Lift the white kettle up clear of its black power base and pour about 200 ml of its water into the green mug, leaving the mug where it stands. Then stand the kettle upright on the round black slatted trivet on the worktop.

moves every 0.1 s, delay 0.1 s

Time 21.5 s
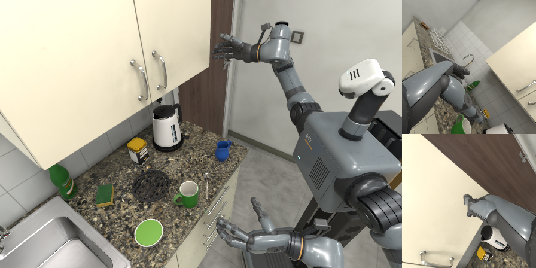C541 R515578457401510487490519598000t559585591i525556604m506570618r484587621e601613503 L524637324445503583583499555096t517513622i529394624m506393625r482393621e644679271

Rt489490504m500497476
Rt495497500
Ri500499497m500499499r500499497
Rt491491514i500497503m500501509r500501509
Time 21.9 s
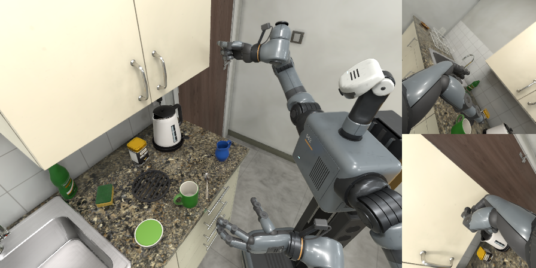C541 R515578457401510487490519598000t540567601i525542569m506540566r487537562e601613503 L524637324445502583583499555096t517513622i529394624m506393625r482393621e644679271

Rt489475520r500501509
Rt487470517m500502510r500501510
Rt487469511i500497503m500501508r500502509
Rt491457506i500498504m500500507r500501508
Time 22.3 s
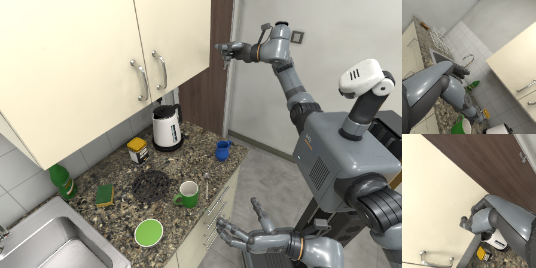C541 R515578457401510487490519598000t531545619i524539571m506541575r487538570e601613503 L524637324445502583583499555096t517513622i529394624m506393625r482393621e644679271

Rt495456502i500498504m500499506r500500507
Rt498455495i500498504m500499505r500499505
Rt499464491i500498504m500499505r500499505
Rt500476491i500498504m500499505r500499505
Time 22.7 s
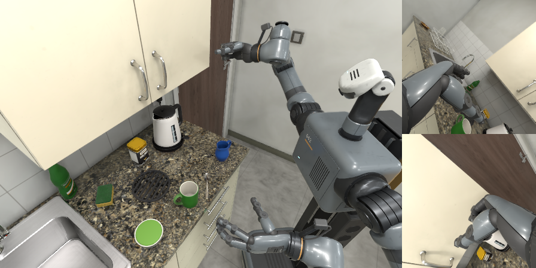C541 R515578457401510487490519598025t522497624i524537576m506540583r487538579e601613503 L524637324445502583583499555096t517513622i529394624m506393625r482393621e644679271

Rt500486493i500498504m500499505r500499505
Ri500499504m500499505r500499505
Ri500499504m500499505r500499505
Rt500498499i500499505m500499505r500500505
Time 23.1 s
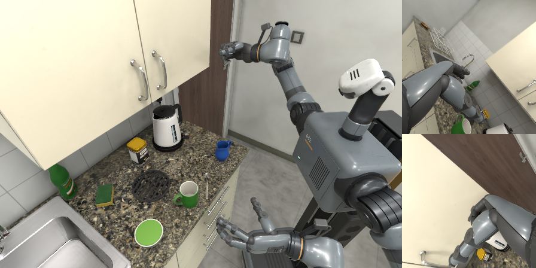C541 R515578457401510487490519598046t522474616i524534581m506539590r488537586e601613503 L524637324445502583583499555096t517513622i529394624m506393625r482393621e644679271

R500498500t500498500i500499505m500499505r500500505 L500498500
R500493500i500499505m500500505r500500505e500493500 L500493500e500493500
R500486500t500497499i500500505m500500505r500500505e500486500 L500486500e501485500
R501480500i500500505m500501505r500500505e500480500 L500480500e500480500
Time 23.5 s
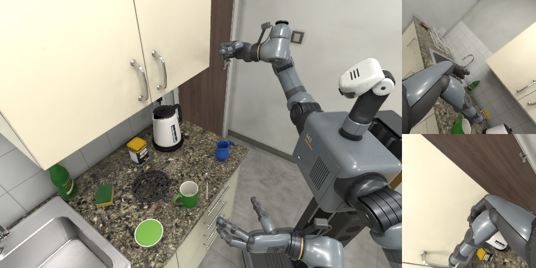C541 R515576457401510487490519598043t522476617i523533587m506538596r488536592e601611503 L524636324445502583583499555096t517513622i529394624m506393625r482393621e643678271

R501476500i500500505m500501505r500501505e500477499 L500476500e498479499
R500475500i500500505m500501505r500501505e500476499 L500475500e497479499
R500476500i500500505m500501505r500501505e500477499 L500476500e498479499
R500478500t499495497i500501505m500501505r500501505e500478500 L500478500e499479500
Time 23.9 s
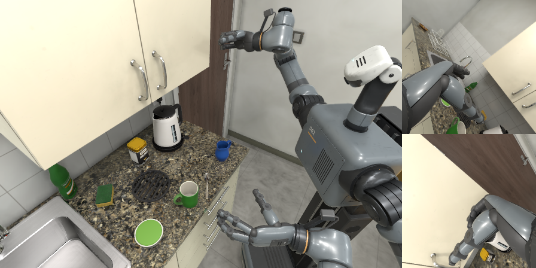C541 R515566457401510487490520598043t522476617i523533594m506539602r488537599e601602503 L524626324445502583583499555096t517513622i529394624m506393625r482393621e643668270

R500480500i500501505r500502505e500479500 L500480500e501479500
R500481500i500501505e500480500 L501480501e501479500
R500479500i500501505r500501502e500480500 L501479500e500480500
R500480500i500501505e500480500 L500480500e500480500
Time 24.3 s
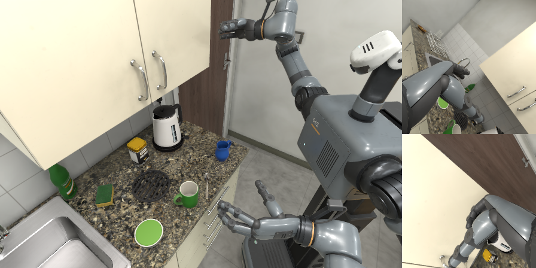C541 R515557457401510487490519598049t522471615i523534600m506540607r488539605e601592503 L524616324445502583583499555096t517513622i529394624m506393625r482393621e643659270

R500481500i500502505e500480500 L499481500e500480500
R500481500i500502505e500480500 L500481500e500480500
R500481500i500502504e499481500 L500481500e501481500
R500483500e499482501 L500483500e502481501
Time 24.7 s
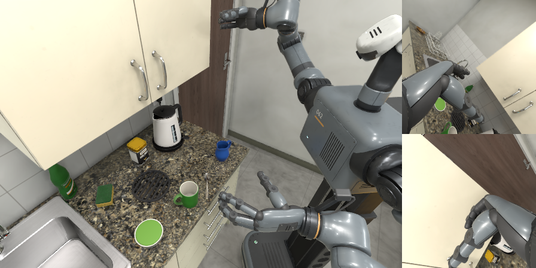C541 R515548457401510487490519598050t522471615i523536607m506540607r488539606e601583503 L524607324445502583583499555096t517513622i529394624m506393625r482393621e643650270

R500488500e500486501 L500488500e504482502
R500495500 Le503490502
L500499500
hold
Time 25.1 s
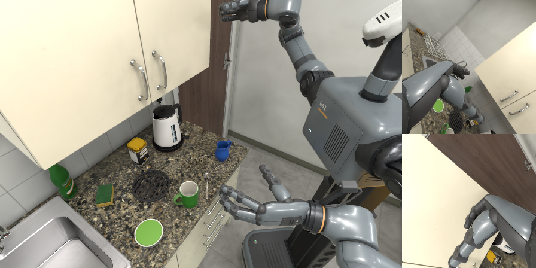C541 R515543457401510487490519598051t522471615i523538609m506540607r488539606e601577503 L524602324445503583583499555096t517513622i529394624m506393625r482393621e644643271

hold
hold
R502501503498501500500
R503504508495501501500
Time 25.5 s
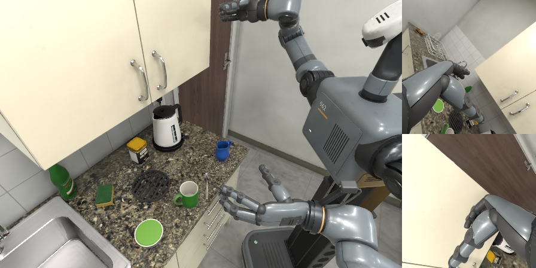C541 R515543457401510487490519598051t522471615i523538609m506540607r488539606e601578503 L524602324445503583583499555096t517513622i529394624m506393625r482393621e644644271

R503508514491501502500
R504512519488503502500
R506516524484504502500
R507519528482505503500
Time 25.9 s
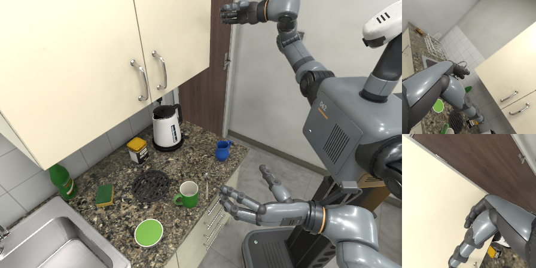C541 R516546462401507489492531595051t522471615i523538609m506540607r488539606e601585505 L524602324445502583583499555096t517513622i529394624m506393625r482393621e644644271

R508521530481506503500
R509522531481507503500
R509524531482508503500e509536500
R509525532482509503500e517530499
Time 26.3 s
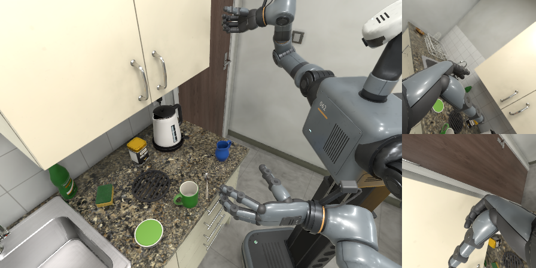C541 R520555475400499497497557582050t522471615i523538609m506540607r488539606e601603507 L524602324445503583583499555096t517513622i529394624m506393625r482393621e644644271

R509526532482510503500e523525499
R510527533482510503500e526523497
R510528534483511503500e528523496
R510530535484512503500
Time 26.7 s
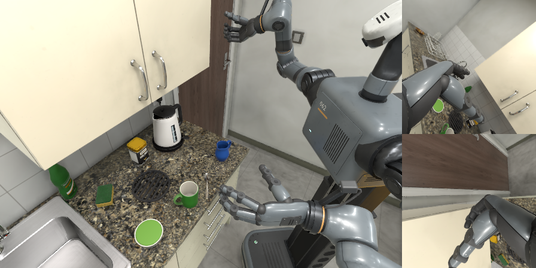C541 R524566490401495512504577564051t522471615i523538609m506540607r488539606e610615506 L524602324445502583583499555096t517513622i529394624m506393625r482393621e644644271

R509532536484513503500
R508533537484513504500
R506535539486513503500
R504536540488512503500
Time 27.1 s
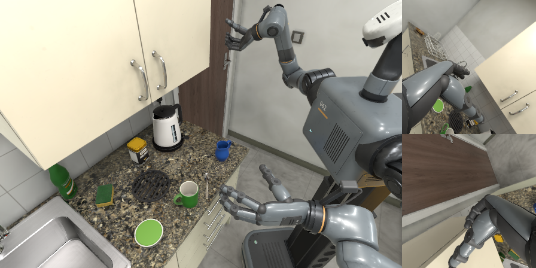C541 R529580507405495532509590542050t522471615i523538609m506540607r488539606e619628501 L524602324445503583583499555096t517513622i529394624m506393625r482393621e644643271

R501536541491511503500
R496536541494510503500
R489535540497508502500
R483536538500505501500
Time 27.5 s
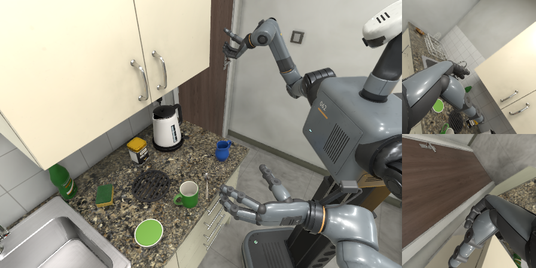C541 R530596526412496548510596527051t522471615i523538609m506540607r488539606e624639495 L524602324445503583583499555096t517513622i529394624m506393625r482393621e644643271

R476536534504502500500
R471537531506499499500
R467537526508496499500
R465537521511494498500
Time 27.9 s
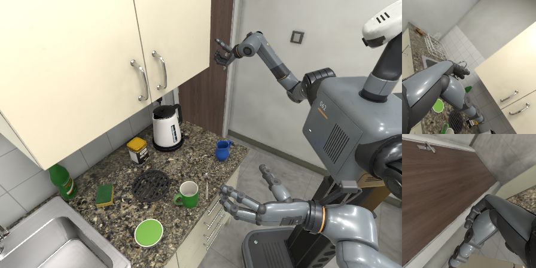C541 R520612542414493551511595530051t522471615i523538609m506540607r488539606e625643492 L524602324445503583583499555096t517513622i529394624m506393625r482393621e644644271

R463538516513492497500
R462538511514490497500
R462539506515488496500
R464539502516487496500
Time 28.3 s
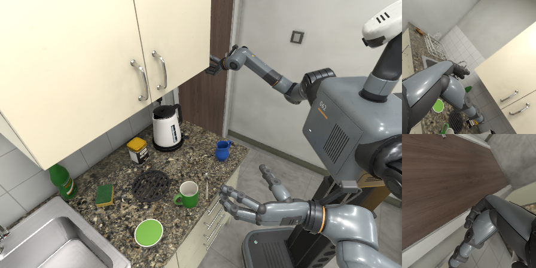C541 R504629549409489539510588547051t522471615i523538609m506540607r488539606e621644492 L524602324445503583583499555096t517513622i529394624m506393625r482393621e644644271

R468537499516487496500e488503499
R471535496515487496500e488501501
R473534492515486496500e490493506
R476531491516485496500e491486510
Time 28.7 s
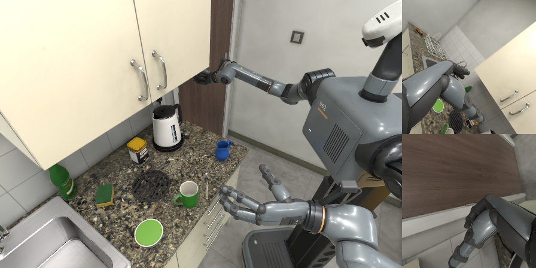C541 R490647549403488519504574567051t522471615i523538609m506540607r488539606e616645492 L524602324445503583583499555096t517513622i529394624m506393625r482393621e644644271

R480529490516485496500e490481513
R482528489515486496500e488476516
R484526488515486497500e485473516
R486524487515485497500
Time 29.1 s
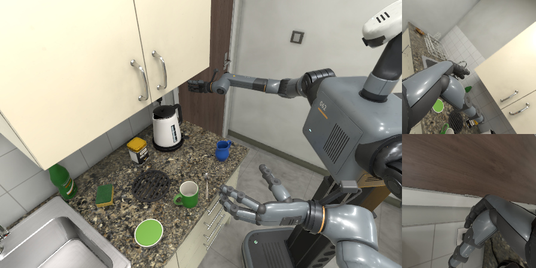C541 R481661543400492495491557582050t522471615i523538609m506540607r488539606e611638497 L524602324445502583583499555096t517513622i529394624m506393625r482393621e644643271

R489522486515485497500
R491521486514485497500
R492520485514485498500e477482504
R493518485514485498500e475486502
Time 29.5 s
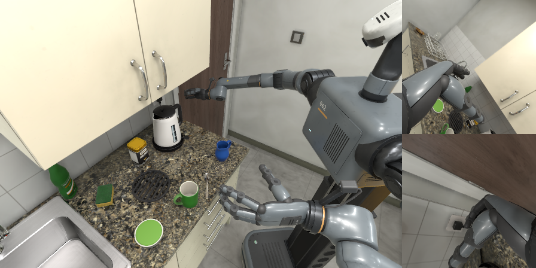C541 R476672537404500471474539588051t522471615i523538609m506540607r488539606e603628501 L524602324445503583583499555096t517513622i529394624m506393625r482393621e644643271

R494517484514485499500e476490499
R494515482513485499500e477493497
R495512482511486499500e480496496
R496509484509487500500e484498495
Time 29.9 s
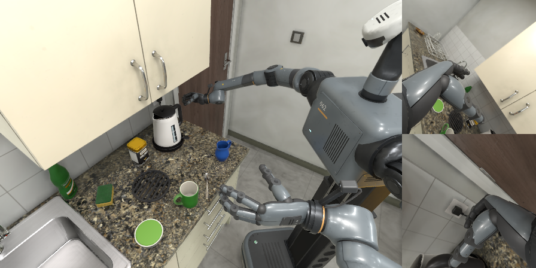C541 R473679529413509451454521586050t522471615i523538609m506540607r488539606e592624501 L524602324445503583583499555096t517513622i529394624m506393625r482393621e644644271

R497506488507491500500e488499496
R498503492504494500500e491499498
R499502496502497500500e495499499
hold
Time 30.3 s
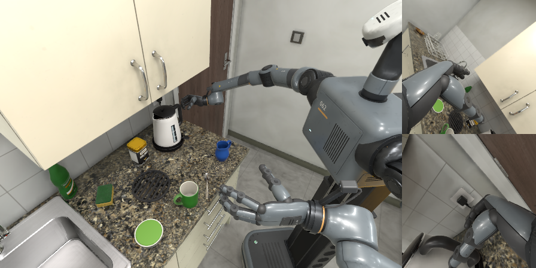C541 R472682523421515440441512580051t522471615i523538609m506540607r488539606e586623499 L524602324445502583583499555096t517513622i529394624m506393625r482393621e644644271

hold
hold
R497500497
R492501494
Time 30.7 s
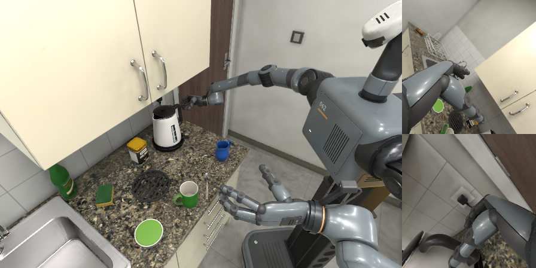C541 R472683523422515440441511580051t522471615i523538609m506540607r488539606e586623499 L524602324445503583583499555096t517513622i529394624m506393625r482393621e643644271

R486502490e488502494
R482503487e485504492
R482503486500500501500e486505491
R485503484e487505494
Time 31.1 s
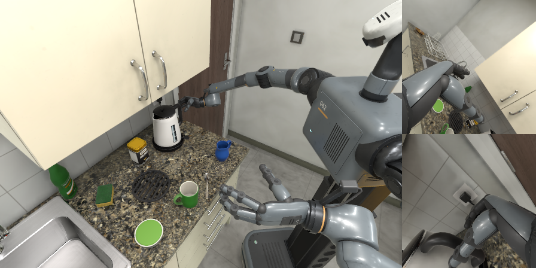C541 R466683519422515440441511580051t522471615i523538609m506540607r488539606e581624497 L524602324445503583583499555096t517513622i529394624m506393625r482393621e644643271

R488501484500498502500e489503493
R491500483500495502500
R494499482500494502500
R496499482500493503500
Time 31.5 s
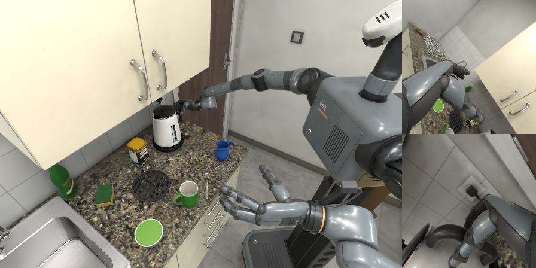C541 R461684512424513437438510578051t522471615i523538609m506540607r488539606e576626494 L524602324445503583583499555096t517513622i529394624m506393625r482393621e644643271

R500499483500492505500
R503497483499493506500
R506496483499494508500
R509496485499497509500e503506500
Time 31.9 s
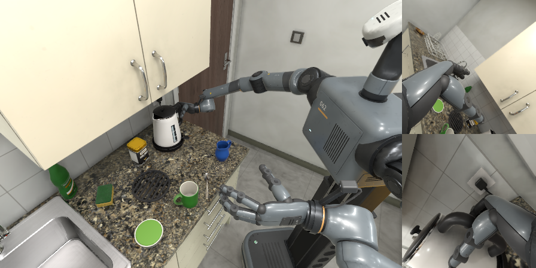C541 R461683504430508429429506570050t522471615i523538609m506540607r488539606e574628492 L524602324445503583583499555096t517513622i529394624m506393625r482393621e644643271

R512497487498499507500
R513498488
R513499487
R512500486i500500499
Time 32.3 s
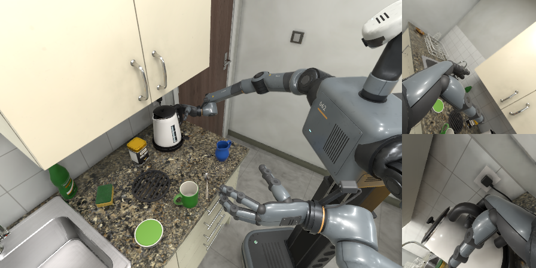C541 R465682498432500427427500568051t522471615i523538609m506540607r488539606e578629494 L524602324445503583583499555096t517513622i529394624m506393625r482393621e644644271

R511499485
R510500485
R509500485
R508500485
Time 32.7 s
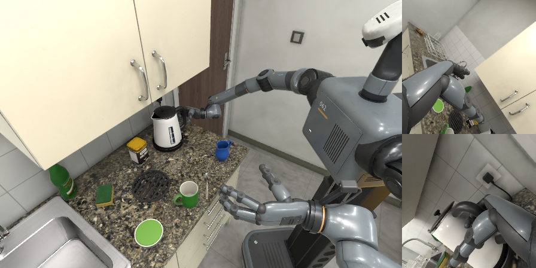C541 R470682492432500427427500568051t522471615i523538609m506540607r488539606e584628497 L524602324445503583583499555096t517513622i529394624m506393625r482393621e643644271

R507500485i500500501
R506500486
R504500489i500499501
R502499493
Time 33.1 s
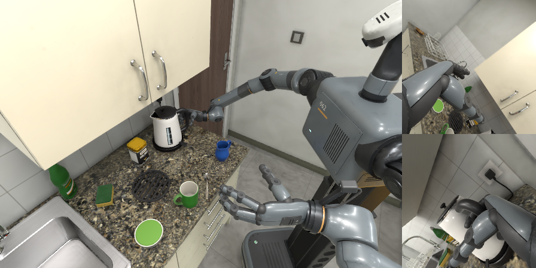C541 R473682485432500427427500568051t522471615i523538609m506540607r488539606e588628498 L524602324445503583583499555096t517513622i529394624m506393625r482393621e644644271

R501500496
Ri500499499
Ri500500498
hold
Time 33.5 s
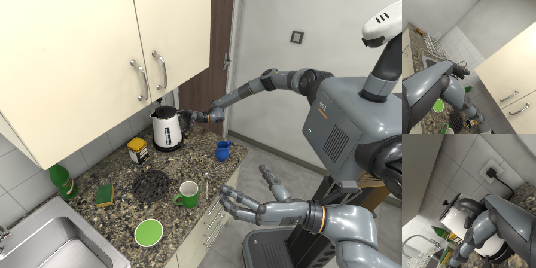C541 R474682483432500427427500568050t522471615i523537610m506540607r488539606e589628498 L524602324445503583583499555096t517513622i529394624m506393625r482393621e644644271

Rt507528510i500496481m500494484r500493485
Rt515583497i502505456m500500459r499497456
Rt514584491i503513455m500502461r499500458
Rt509564479m500504479
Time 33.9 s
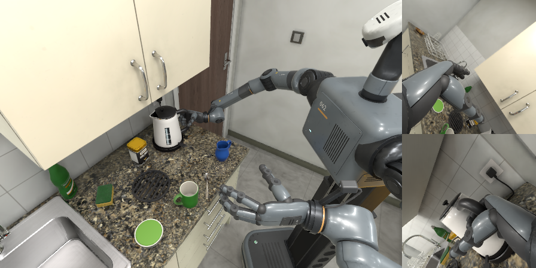C541 R474682483432500427427500568018t528499625i523533588m506535589r488532587e589628498 L524602324445503583583499555096t517513622i529394624m506393625r482393621e644644271

Rm500501495r500503492
Rt500511490i501507493m500501497r500501496
Rt500506495m500502496
Rm500502496r500501496
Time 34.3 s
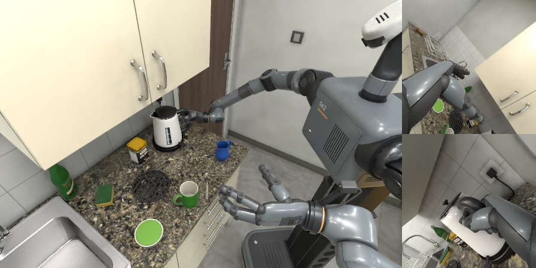C541 R473682483432500427427500568000t537560606i525541565m506539567r487537562e589628498 L524602324445503583583499555096t517513622i529394624m506393625r482393621e644644271

Rr500501496
Rt499503498r500501496
R502499500499499501500m500502498r500501496
R502498500499499502500
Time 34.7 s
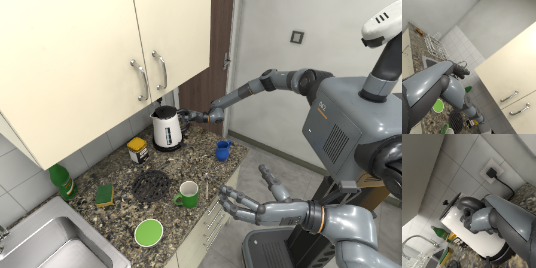C541 R473682483432500427427500568000t538561604i525541565m506539565r487537560e589629498 L524602324445503583583499555096t517513622i529394624m506393625r482393621e644644271

R503496500498499504500m500503498
R503495500497499506500
R503493500496500507500
R503491500496500507500m500503498
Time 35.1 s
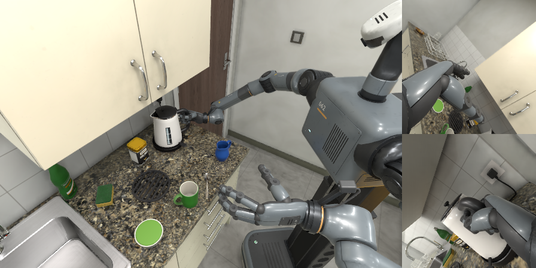C541 R473681483432495427427497568000t537561604i525541565m506539565r487537559e588631497 L523602324445503583583499555096t517513622i529394624m506393625r482393621e643644271

R503483499498499506500r500502498
R502475498499499504500
R503470497t500503497m500504498
R505470496t500504497r500503499
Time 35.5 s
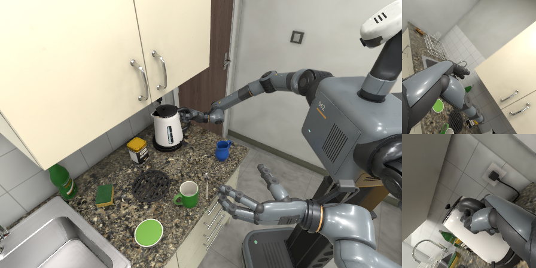C541 R474677484433489427427496568000t537561604i525541565m506539564r487536558e590630498 L523602324445503583583499555096t517513622i529394624m506393625r482393621e643644271

R510475493500500503500
R513479491
R513486491t500504497r500503500
R511491492t500505496m500505499
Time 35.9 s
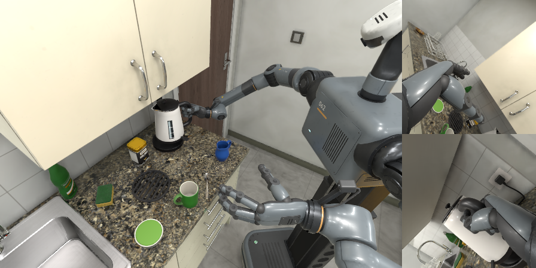C541 R478667481432489427427496568000t537562604i525541565m506539564r487537558e595623502 L523602324445503583583499555096t517513622i529394624m506393625r482393621e644644271

Rr500504500
R503496497t499506496
Rt499506495
R501496499t499506495i501506493
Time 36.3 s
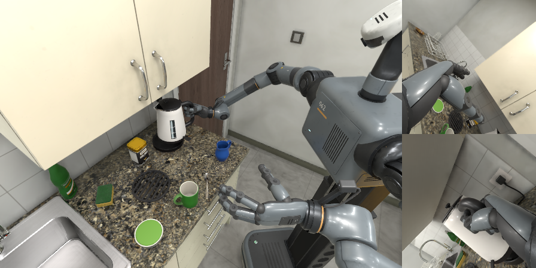C541 R480666479433489427427496568000t537562603i525541565m506540565r487537559e597622503 L523602324445503583583499555096t517513622i529394624m506393625r482393621e644644271

Rt499506495
R502495498i501506492r500503500
R503495494500499503500t499507494m500504498
R504495490500498503500
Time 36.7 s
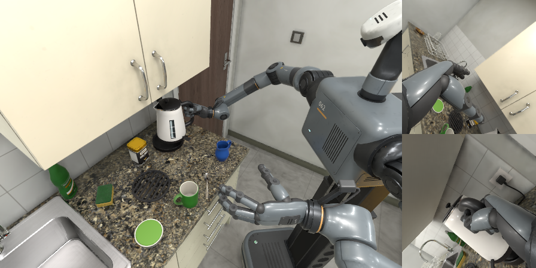C541 R480666479433488427427496568000t537563603i525541565m506540565r487537559e597622503 L523602324445503583583499555096t517513622i529394624m506393625r482393621e644644271

R505494484500496503500
R508493477501495502500t499507494m500505497
R511491471501493501500
R513491467501492500500t499508494
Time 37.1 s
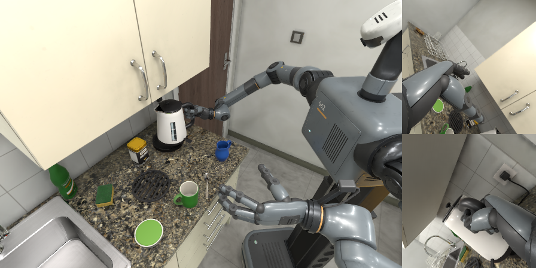C541 R482665473436489424424496564000t537563602i525541565m506540565r487538559e597621503 L523602324445503583583499555096t517513622i529394624m506393625r482393621e644644271

R514491465502492500500i501506491
R516491465503491499500t499507493
R517491466503490498500
R518492467504490497500r500503499
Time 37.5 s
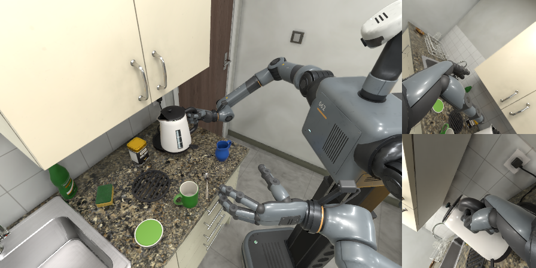C541 R488663458446493416416499554000t537563602i525541565m506540565r487538559e598616505 L523602324445503583583499555096t517513622i529394624m506393625r482393621e644644271

R519491467506491495500t499508493
R519491468508491495500
R519491470509491494500t499508494
R518492473509492494500
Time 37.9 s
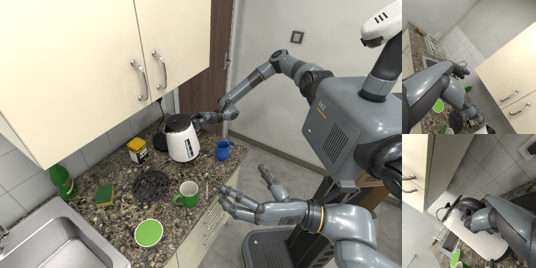C541 R495661444458506410410503543000t537564601i525541565m506540565r487538559e599606506 L523602324445503583583499555096t517513622i529394624m506393625r482393621e643644271

R516493475510493494500
R515493477511494493500
R514494479511494493500i501507491
R513494481511495493500
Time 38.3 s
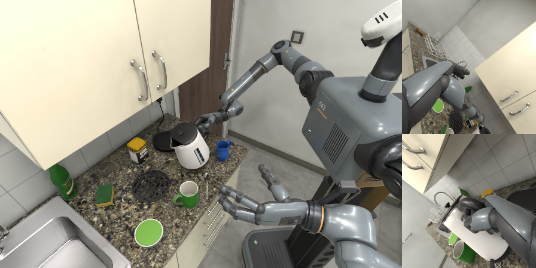C541 R503660432470524408406510534000t537564601i525541565m506540565r487538559e598596506 L523602324445503583583499555096t517513622i529394624m506393625r482393621e644644271

R511494482512496494500
R510495483512497494500
R509496483512497493500t499508494i501507491
R508497484512497493500
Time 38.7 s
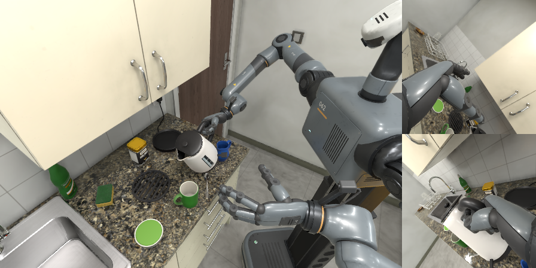C541 R508659424480543412406517530000t537564601i525541565m506540564r487538559e597589505 L523602324445503583583499555096t517513622i529394624m506393625r482393621e644644271

R506497485513498493500
R505497486513499493500
R504498486513499493500t500501499
R504498486513499494500t500500499
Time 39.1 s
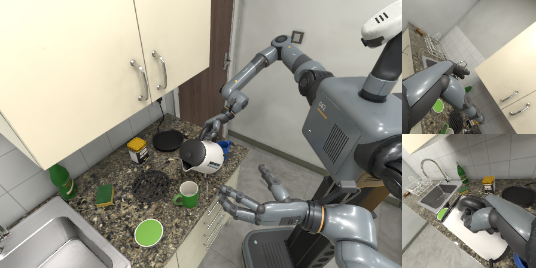C541 R511660417489560421408524531000t537564601i525541565m506540564r487538559e595592505 L523602324445503583583499555096t517513622i529394624m506393625r482393621e644644271

R503498487512499494500t500499500
R502498490510499495500t500499500i501508491r500502498
R502498493507500497500
R502498496505500499500
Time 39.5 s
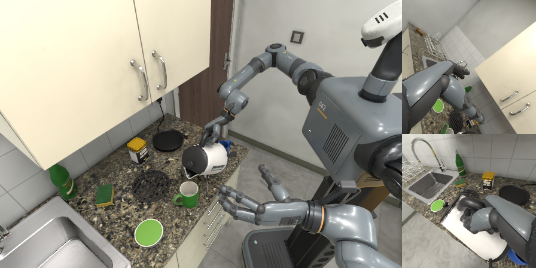C541 R512661412497573431410528533000t538561602i525541564m506540564r487538559e589601505 L523602324445503583583499555096t517513622i529394624m506393625r482393621e644644271

Ri501508492
R501496500502500500500
R501496501
Ri501508493
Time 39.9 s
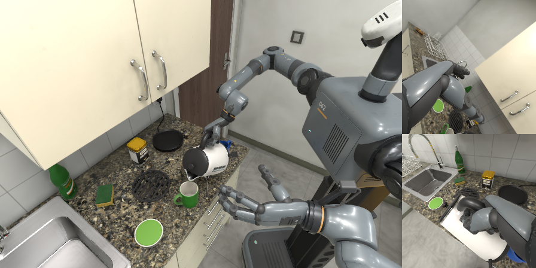C541 R512662410499575434411529534000t538561603i525540563m506540564r487538559e587603504 L523602324445503583583499555096t517513622i529394624m506393625r482393621e644644271

Rt499501500
hold
Rm500505499
Ri501507493
